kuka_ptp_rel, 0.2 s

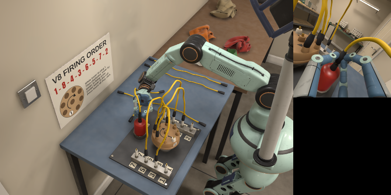R joints -4 62 77 74 100 -59, 470 273 974, -39 92 0, 92 39 3, 8, tips 0 -16 146, 7 8 142, -4 8 141. Torso joints 292. Base. Camera -1 1006 1904, 37 -63 -69, -86 -52 1

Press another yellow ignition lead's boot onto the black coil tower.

PTP_REL {A1 0.01, A2 0.82, A3 -0.63, A4 -0.04, A5 -0.04, A6 -0.17}
GRIP(3.9)
